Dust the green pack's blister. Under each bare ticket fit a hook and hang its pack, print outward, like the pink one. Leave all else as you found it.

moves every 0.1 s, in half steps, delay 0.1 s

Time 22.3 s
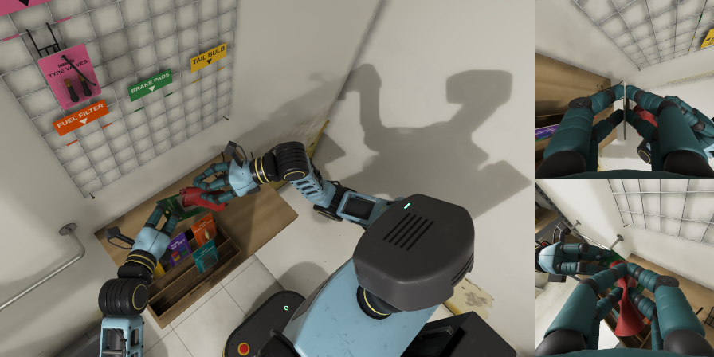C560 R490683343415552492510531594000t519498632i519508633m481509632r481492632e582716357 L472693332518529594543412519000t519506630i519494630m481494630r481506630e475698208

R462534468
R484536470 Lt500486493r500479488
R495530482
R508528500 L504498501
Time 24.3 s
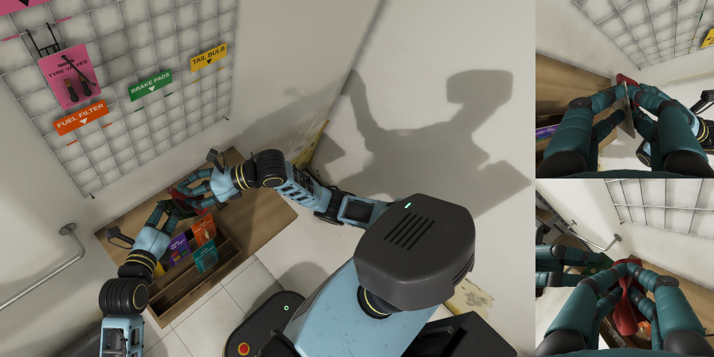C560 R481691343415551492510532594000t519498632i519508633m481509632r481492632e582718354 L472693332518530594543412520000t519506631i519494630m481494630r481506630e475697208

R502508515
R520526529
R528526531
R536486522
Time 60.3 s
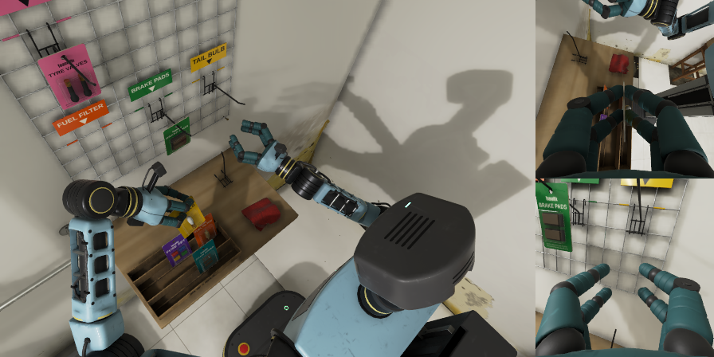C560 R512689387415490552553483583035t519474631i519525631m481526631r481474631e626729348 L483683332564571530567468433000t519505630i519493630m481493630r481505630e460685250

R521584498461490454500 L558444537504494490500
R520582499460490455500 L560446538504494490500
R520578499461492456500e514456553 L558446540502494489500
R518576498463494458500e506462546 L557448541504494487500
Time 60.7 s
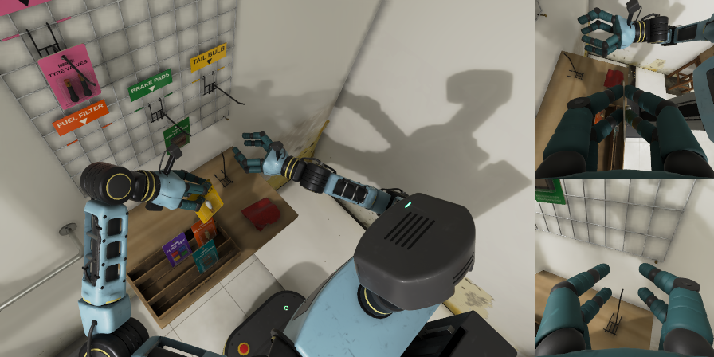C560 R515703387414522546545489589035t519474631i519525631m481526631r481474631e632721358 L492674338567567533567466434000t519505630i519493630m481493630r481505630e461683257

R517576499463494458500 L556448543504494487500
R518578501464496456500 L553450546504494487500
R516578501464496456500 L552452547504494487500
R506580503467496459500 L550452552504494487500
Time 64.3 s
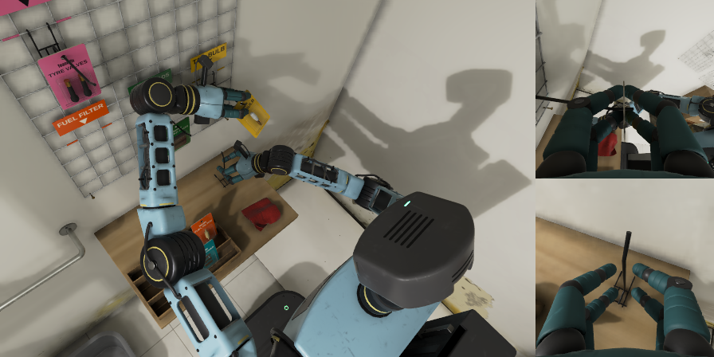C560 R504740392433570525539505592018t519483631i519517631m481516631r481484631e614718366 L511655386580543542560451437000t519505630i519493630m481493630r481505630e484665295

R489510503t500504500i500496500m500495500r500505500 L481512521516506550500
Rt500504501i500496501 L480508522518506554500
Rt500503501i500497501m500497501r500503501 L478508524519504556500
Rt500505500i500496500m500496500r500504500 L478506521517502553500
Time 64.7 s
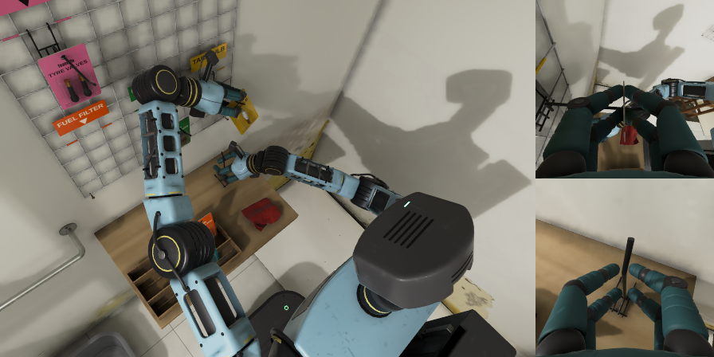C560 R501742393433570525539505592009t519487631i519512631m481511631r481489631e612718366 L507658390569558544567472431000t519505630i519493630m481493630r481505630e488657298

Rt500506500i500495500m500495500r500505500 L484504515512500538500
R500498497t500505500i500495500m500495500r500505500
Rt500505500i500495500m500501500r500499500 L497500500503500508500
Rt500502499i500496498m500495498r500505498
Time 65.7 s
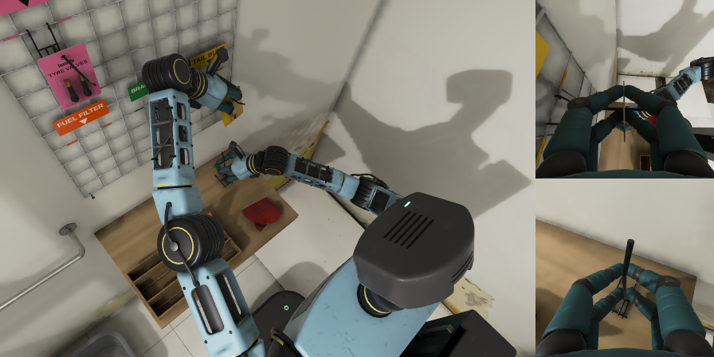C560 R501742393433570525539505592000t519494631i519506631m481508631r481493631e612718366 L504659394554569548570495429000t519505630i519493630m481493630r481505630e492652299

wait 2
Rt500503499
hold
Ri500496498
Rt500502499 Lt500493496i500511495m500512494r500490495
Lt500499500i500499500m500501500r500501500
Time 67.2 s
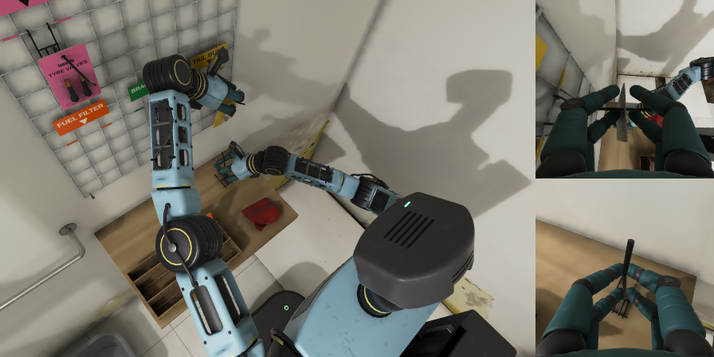C560 R501742393433570525539505592000t519494631i519507631m481508631r481493631e612718366 L504659394554569548570495429012t519514630i519486631m481486631r481514630e491652299

L495492490
L485480481
L475466471
L469456463
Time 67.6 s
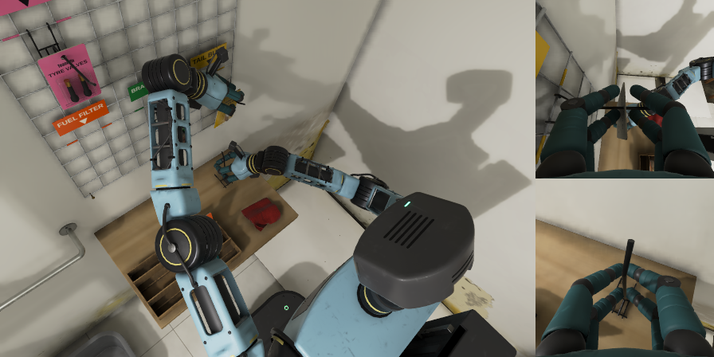C560 R501742393433570525539505592000t519494631i519507631m481508631r481493631e612718366 L503658393554569548570495429011t519514631i519486631m481486631r481514631e491652298

L474454452t500507500i500493501m500493501r500507500e469488474
L490462434500500503500e440512459
L512480419500500506500i500494500m500494500e420536446
L531504412499502507500
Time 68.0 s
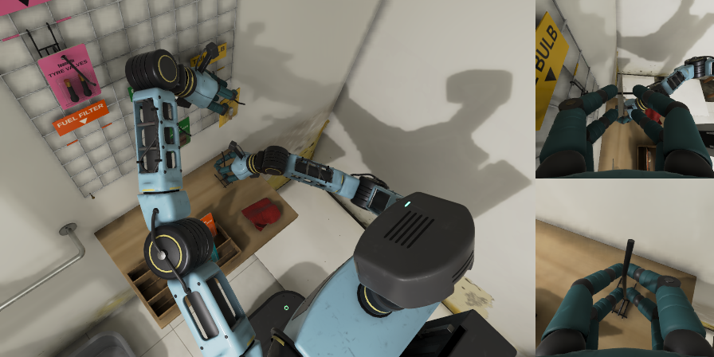C560 R501742393433570525539505592000t519494631i519507631m481508631r481493631e612718366 L499651387553569548570495429020t519519631i519482631m481482631r481518631e486650294

L544526413499502507500
Rt500502499i500497499 L546542420499502507500i500499500m500499500
Ri500497499 L542552425499502507500
Ri500497499 L534558428499502507500
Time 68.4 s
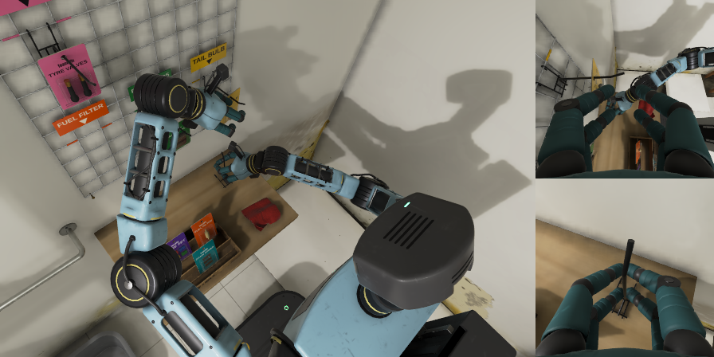C560 R501742393433570525539505592000t519494631i519507631m481508631r481493631e612718366 L504653373550572549571499429025t519521631i519479631m481479631r481521631e473659285

Ri500497498 L525564431497504506500
L517570434497504506500
L510574439497502506500
L503578443498502509500
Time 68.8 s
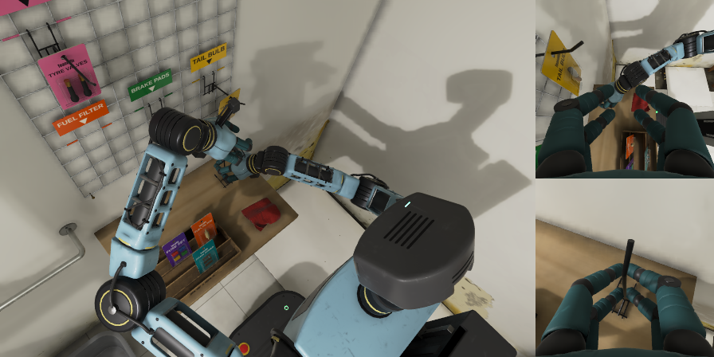C560 R501742393433570525539505592000t519494631i519507631m481508631r481493631e612718366 L509663362547574548570501429025t519521631i519479631m481479631r481521631e467669276

L495580446498502509500
L489582450498502509500
L482582454499502507500
L478582456499502507500
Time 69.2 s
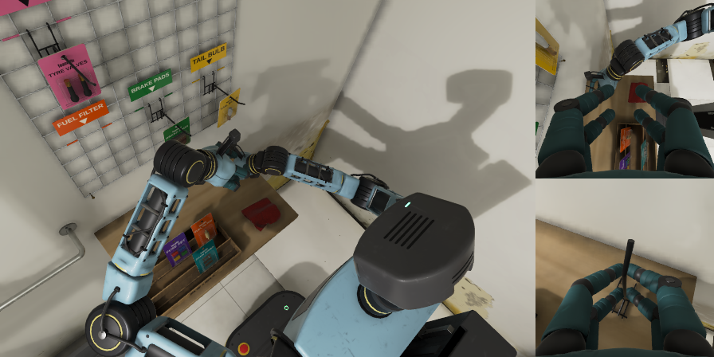C560 R501742393433570525539505592000t519494631i519507630m481508631r481493631e612718366 L508677353544576547570504428025t519521631i519479631m481479631r481521631e463677267

L471582460499502507500
L464580462497502506500e492528438
L459578465497502506500
L453574468497502506500
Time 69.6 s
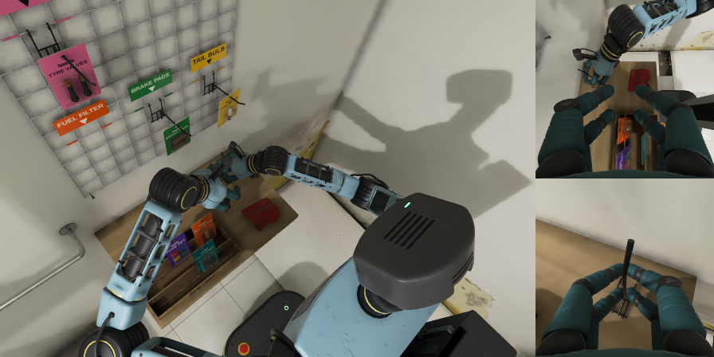C560 R501742393433570525539505592000t519494631i519507630m481508631r481493631e612718366 L503690347542578547569507428025t519521631i519479631m481479631r481521631e461684257

L448570471499502507500
L442566474499502507500
L440562480499500507500
L443562486499500507500
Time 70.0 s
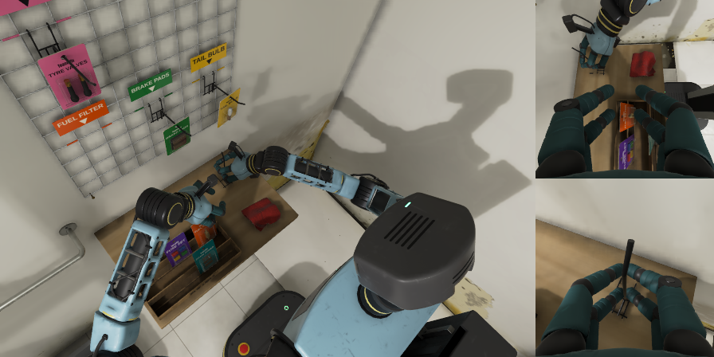C560 R501742393433570525539505592000t519494631i519507630m481508631r481493631e612718366 L495702342540580546568508427025t519521631i519479631m481479631r481521631e461687247

L459562498
L486566512499500504500
L504556520
L511536515
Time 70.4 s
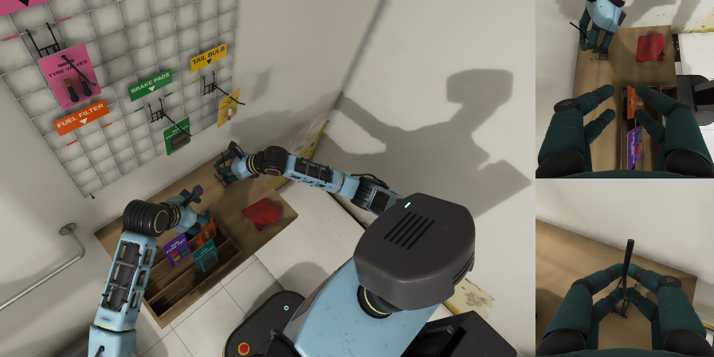C560 R501742393433570525539505592000t519494631i519507630m481508631r481493631e612718366 L487713341538581545567510427025t519521631i519479631m481479631r481521631e461690243

L509514508
hold
hold
hold
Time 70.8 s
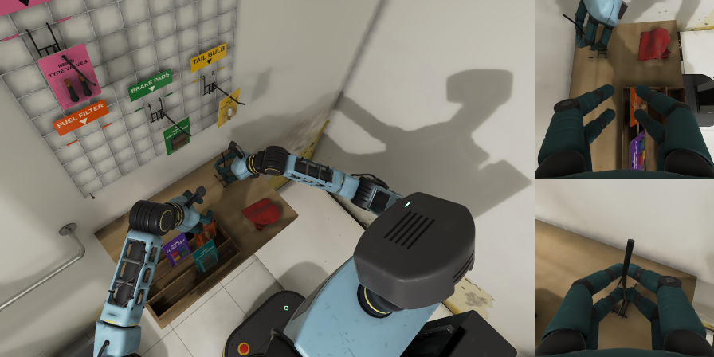C560 R501742393433570525539505592000t519494631i519507630m481508631r481493631e612718366 L488717343537581545567510427025t519521631i519479631m481479631r481521631e462691244

hold
hold
Ri500496499 L500498500
L500498503
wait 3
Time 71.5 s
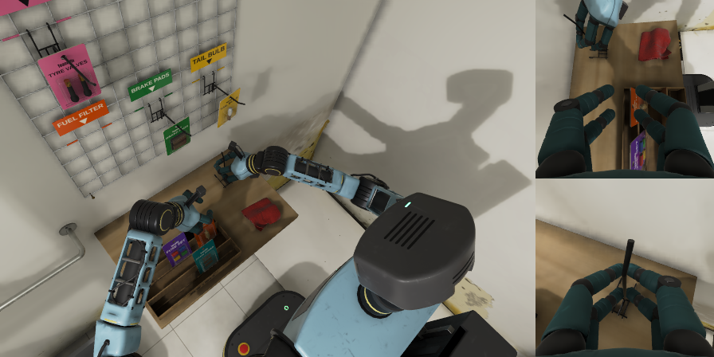C560 R501742393433570525539505592000t519494631i519507631m481508631r481493631e612718366 L488717344537581545567510427025t519521631i519479631m481479631r481521631e462691245

hold
L501512501491500492500t500494500i500505500m500505500r500494500
L501524501482500484500
L503538500475500477500i500505500m500505500
L506542497472500474500t500497499i500505499m500505499r500495499
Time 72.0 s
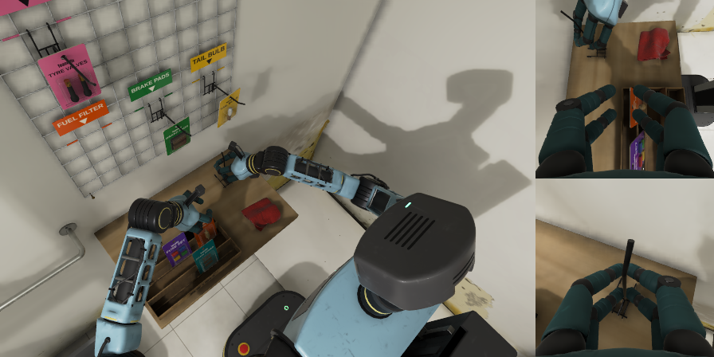C560 R501742393433570525539505592000t519494631i519507631m481508631r481493631e612718366 L488719344540582542568505427018t519517631i519482631m481482631r481517631e462692247

L508542494470500473500t500499500i500502500m500501500r500499500
L511542491470500473500
L509538490470500473500t500501500r500501500
L508532491473502476500
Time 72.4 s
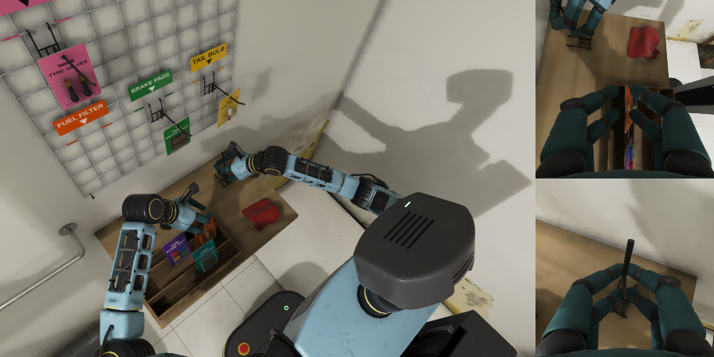C560 R501742393433570525539505592000t519494631i519507631m481508631r481493631e612718366 L489726343552580529567483428013t519514631i519485631m481485631r481514631e464694252

L505522494479500484500
L504514496
hold
L503502497500500500500
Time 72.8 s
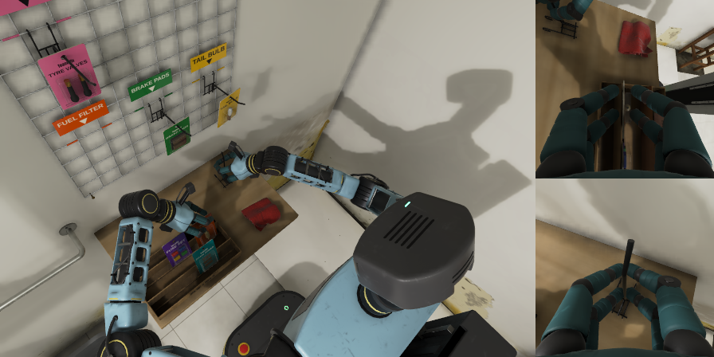C560 R501742393433570525539505592000t519494631i519507631m481508631r481493631e612718366 L491730342561577518564466431014t519515631i519485631m481485631r481515631e466696256

hold
Lt500495500i500505500m500505500r500495500
hold
Rt500501499 Lt500495500i500505500m500505500r500495500
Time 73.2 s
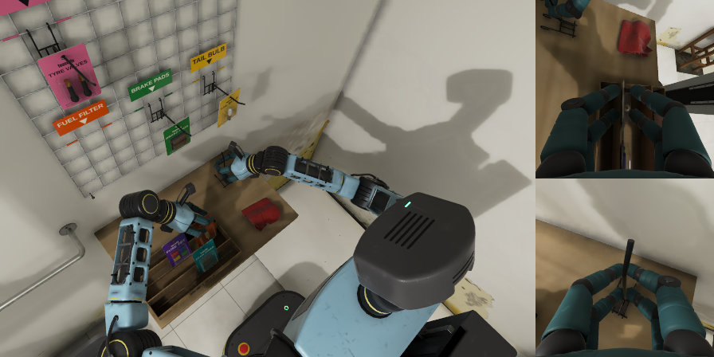C560 R501742393433570525539505592000t519494631i519507631m481508631r481493631e612718366 L491731342561577518564466431009t519513631i519487631m481487631r481513631e466696256

Lt500495500i500505500m500505500r500495500
Lt500495500i500505500m500505500r500495500
Rt500502499 Lt500495500i500505500m500505500r500495500
Lt500498499i500503499m500504499r500497499
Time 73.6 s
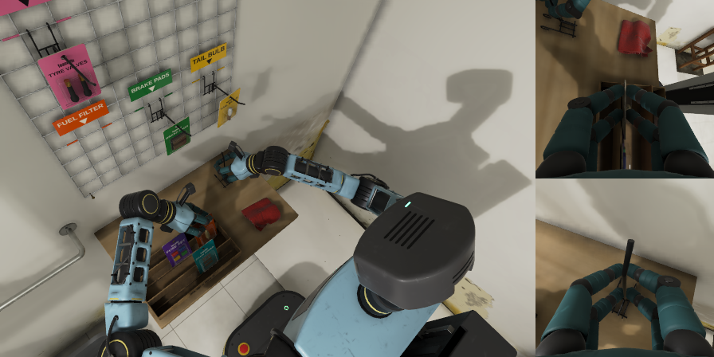C560 R501742393433570525539505592000t519493631i519506631m481508631r481493631e612718366 L491731342561577518564466431000t519508631i519492631m481491631r481507631e466696256

Lt500492496i500512494m500513494r500488494
Lt500487492i500520488m500521488r500481488
Lt500485491i500522486m500523486r500478486
Lt500486492r500479487
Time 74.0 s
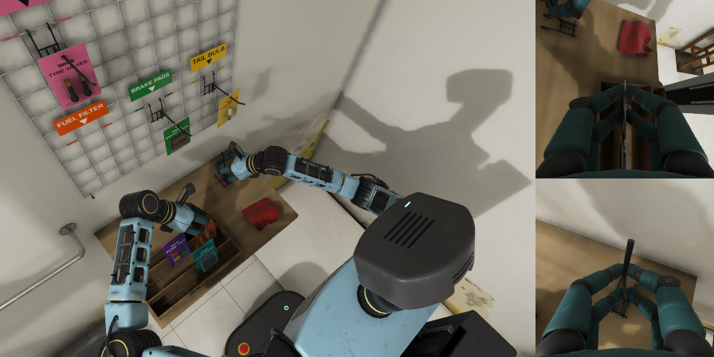C560 R501742393433570525539505592000t519493631i519506631m481508631r481493631e612718366 L491731342561577518564466431000t519506630i519494630m481493631r481505630e466696256

Li500521488r500480488
R501494499 L503494497501500501500
R501476499 L508474491510500509500
R501456496 L515450484521500519500
R496440483503498506500 L519422479527500524500e478472453
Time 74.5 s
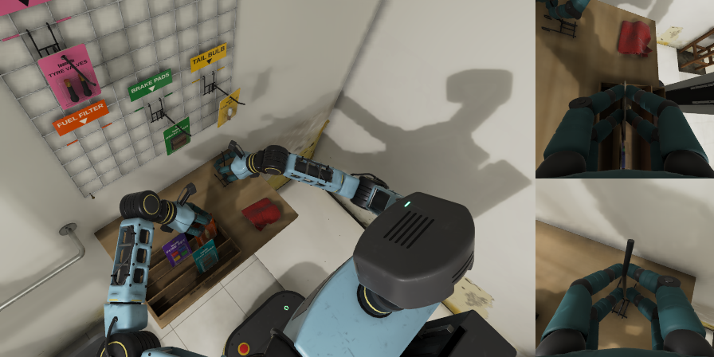C560 R500740393433570525539505592000t519493631i519506631m481508631r481493631e611718366 L491729342559578520564470430000t519506630i519494630m481494631r481505630e465696255

R493436466508498510500 L517404475527500524500
R485438445513498515500 L501396466521500516500
R479444432518498519500 L480396454516498506500
R474448425519496523500 L459410444510498498500
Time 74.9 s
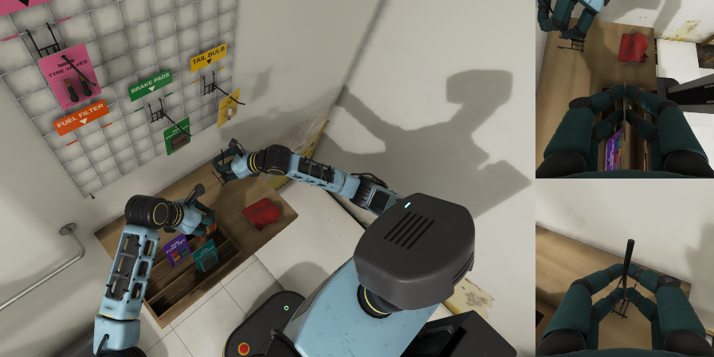C560 R499730388429565528538503592000t519493631i519506631m481508631r481493631e611718367 L492714338549581532567488427000t519506630i519494630m481494631r481505630e462691247

R473448426521496525500 L446424437505496491500
R470446429521498525500 L440438435502496489500
R469446433521498522500e475514477 L439446436501496487500
R466442436521498522500 L439452436501498487500
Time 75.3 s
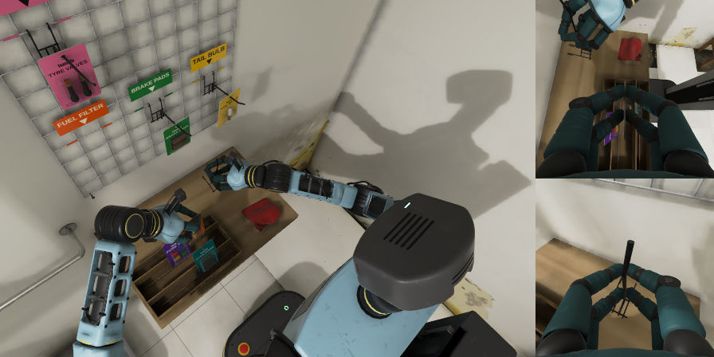C560 R494722376421552533537497593000t519493631i519506631m481508631r481493631e609721362 L484702328551578536569489428000t519506630i519494630m481494631r481505630e460686237

R466440439521498522500 L438458435501498487500
R465438441519498520500 L439462433501496487500
R463436442519500520500 L439466433502496489500
R464432445519500520500e451502480 L439472433502496489500
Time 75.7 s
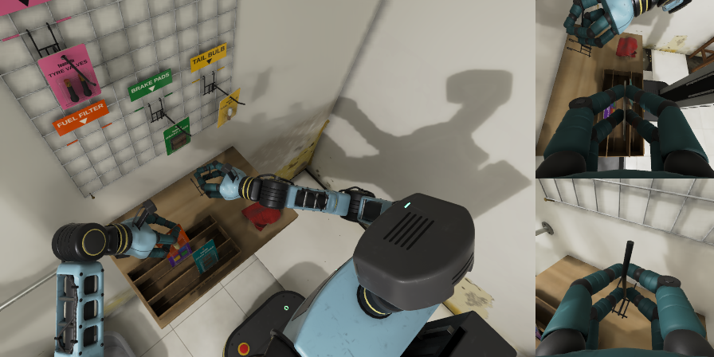C560 R488712366416538538537490592000t519493631i519506631m481508631r481493631e603723358 L473695317556574538569484430000t519506630i519494630m481494631r481505630e460682228

R462432446521500522500 L439476433501496490500
R461430451521500522500 L439482433499496489500
R458428454521500522500 L439486433499496489500
R457428455521500519500 L439492433501498487500
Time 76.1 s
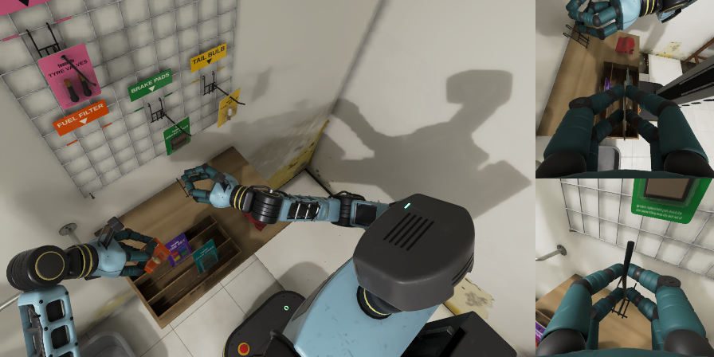C560 R481700358412524542539484591000t519493631i519506631m481508631r481493631e595724354 L463691306559570540570481431000t519506630i519494630m481494631r481505630e462679220

R456426457521500519500e440482483 L439496433501498487500
R456424460519500518500e440478486 L439502433501498490500
R456424462518502519500e439476487 L439508433499496489500
R459424465518502519500e440474486 L439514433499496489500e502492489
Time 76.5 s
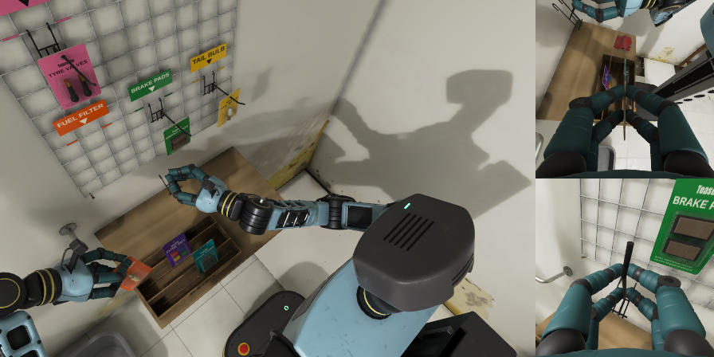C560 R473688351411510544541478589000t519493631i519506631m481508631r481493631e585722351 L452691295563565542569476432000t519506630i519494630m481494631r481505630e463677215

R457424467516502518500 L442516436499496489500t500487494
R458424469518502516500 L458512454
R455422472518502516500 L479506475500500497500
R454420474518502516500
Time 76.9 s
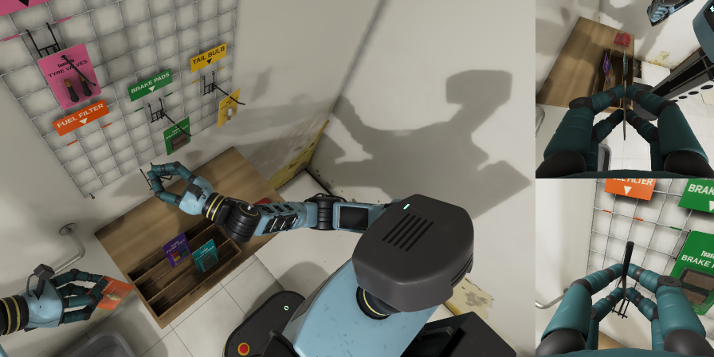C560 R465676346411497546545473585000t519493631i519506631m481508631r481493631e575717348 L443693286566561544569472434000t519506630i519494630m481494631r481505630e464676213

R452418475516502518500e441452484
R451414474518502519500
R449414475519504518500
R448420482518504516500e445430498
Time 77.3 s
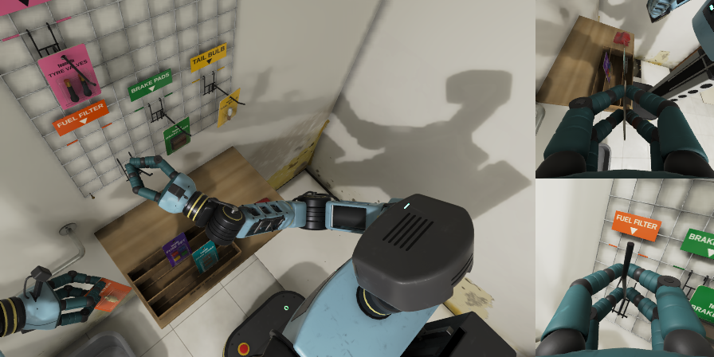C560 R456662342413484546549470582000t519493631i519506631m481508631r481493631e566710345 L443693285566561543569472433000t519506630i519494630m481494631r481505630e464676214

R446428494515502513500e449424505
R447448517510502509500e461432510
R449470535e472448504
R466486534
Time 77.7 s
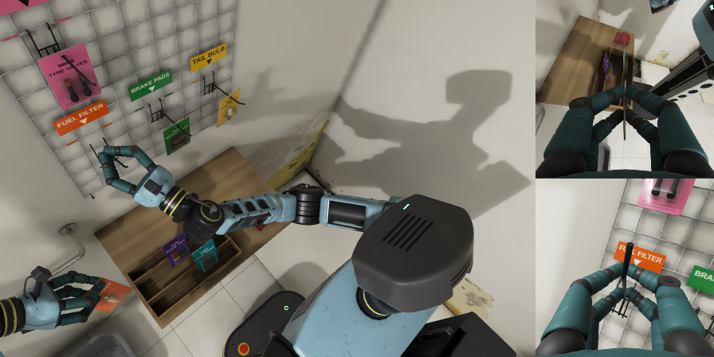C560 R447651341415474546553467578000t519493631i519506631m481508631r481493631e557699345 L443693285566561543569472433000t519506630i519494630m481494631r481505630e464676214

L504498498
hold
Rr500504498
Rt500503499m500496498
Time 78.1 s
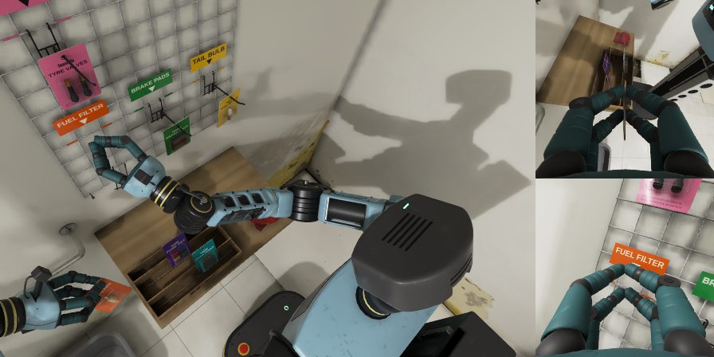C560 R443650345415473546553466578000t519493631i519506631m481506631r481494631e555695345 L443693285566561543569472433000t519506630i519494630m481494631r481505630e464676213

Rr500504498
Rm500496498
R504500501t500502499
R506500503 L504498501
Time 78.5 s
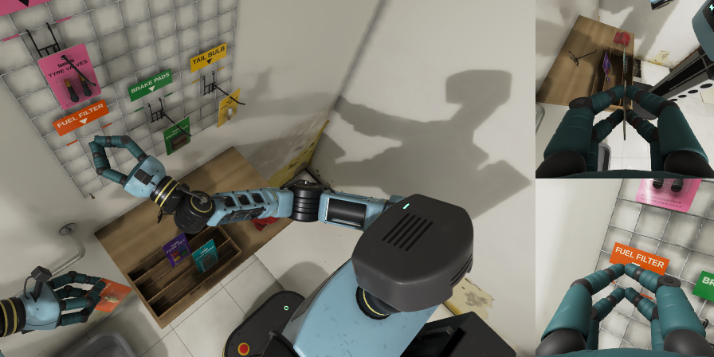C560 R443650345415473546553466578000t519494631i519506631m481506631r481494631e555695345 L443693285566561543569472433000t519506630i519494630m481494631r481505630e464676213

hold
hold
Rm500496498r500504498
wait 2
R521522495495494493500t500501500i500498499m500498499r500502499
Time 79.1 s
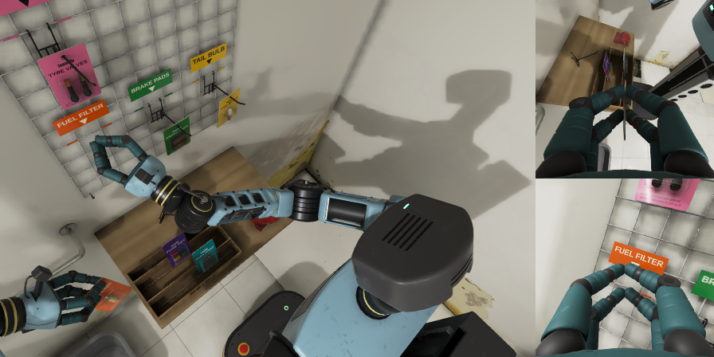C560 R443650345415473546553466578000t519493630i519506631m481506631r481494630e556695345 L443693285566561543569472433000t519506630i519494630m481494631r481505630e464676214

R538546491489490485500t500496500i500503500m500503500r500497500
R550566489488486478500t500491500i500509500m500509500r500491500
R553572489486484477500t500490500i500511500m500511500r500489500e545546528
R552576491486484474500i500508500m500508500e545540531
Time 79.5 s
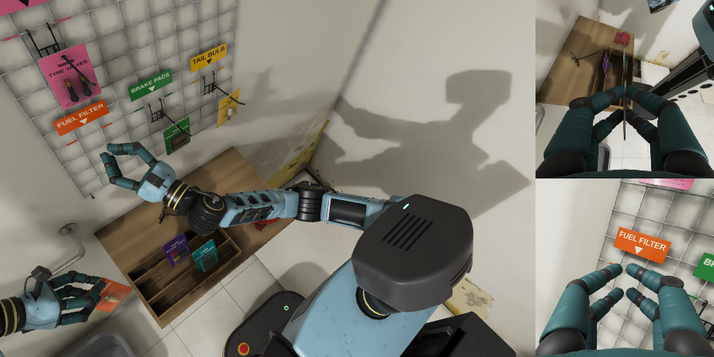C560 R448658344411483542546466582007t519488631i519511631m481511631r481489631e559700348 L443693285566561543569472433000t519506630i519494630m481494631r481505630e464676214

R551578492485484472500r500496500e545534531
R549580494485484472500t500500501e545532528
R547580497485484472500t500501500e546528526
R545580498485484472500e545526525
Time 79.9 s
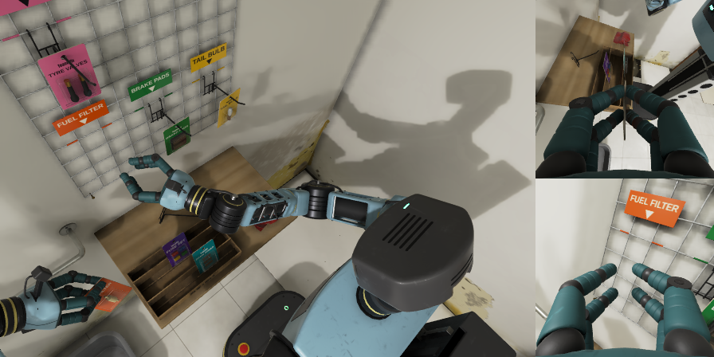C560 R456671342406500535533468589018t519483631i519517631m481517631r481483631e567707353 L443693285566561543569472433000t519506630i519494630m481494631r481505630e464676214

R543580501483484471500i500499501m500499501r500501501e544520526
R540580504483484471500i500499500e544518526
R537582507483484471500i500499500m500499500r500501500e541512526
R535582513484484470500
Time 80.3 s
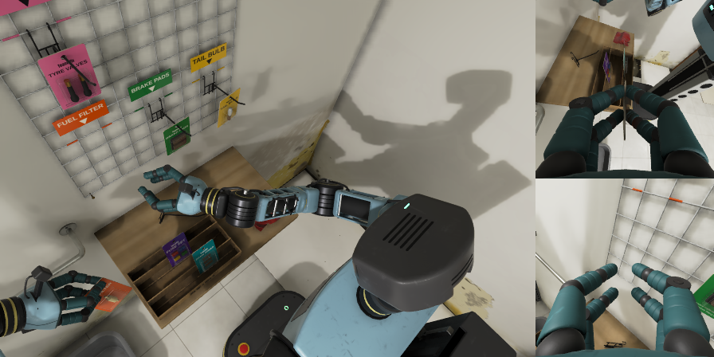C560 R463685342405517525520472594017t519484631i519516631m481517631r481484631e575711357 L443693285566561543569472433000t519506630i519494630m481494631r481505630e464676214

R533582514484486470500
R530582517484486470500
R526582519483486471500
R524582522483486471500e530496527 Lm500523486
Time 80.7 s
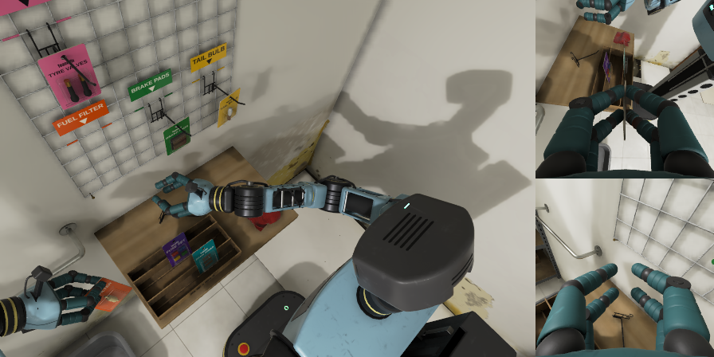C560 R468699345408535515508478597016t519484631i519516631m481516631r481484631e582713361 L443693285566561543569472433000t519506630i519494630m481494631r481505630e464676214

R521582525484486470500
R520582526484486470500
R517582529484486470500
R514580532484486470500
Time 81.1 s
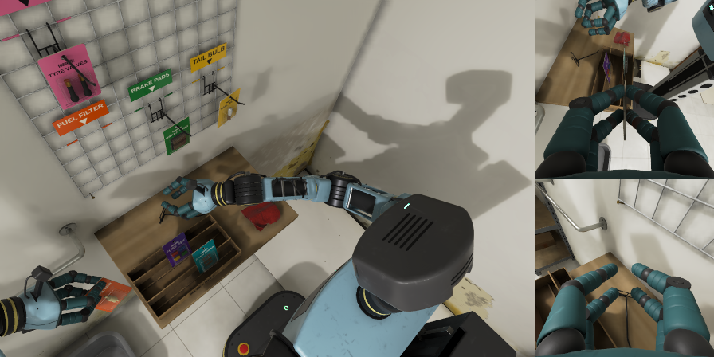C560 R471713348414551504497487599016t519484631i519516631m481516631r481484631e587712365 L443693285566561543569472433000t519506630i519494630m481494631r481505630e464676214

R513580533484486470500
R507580534485488472500
R504580531488490475500
R497578521491492483500
